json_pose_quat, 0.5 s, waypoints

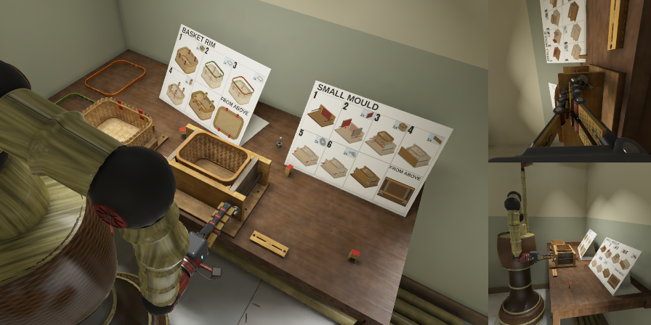R 496 -112 84, 84 55 0, 0 0 -100, 0. Base. Camera 263 -578 869, 34 57 -75, 89 -45 6
{"arm": {"position": [0.496, -0.112, 0.084], "rotation": [0.620, -0.623, 0.337, -0.336], "gripper": 0.000}, "base": [0.000, 0.000, 0.000]}

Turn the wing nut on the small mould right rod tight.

{"arm": {"position": [0.525, -0.154, 0.056], "rotation": [0.622, -0.623, 0.335, -0.337]}}
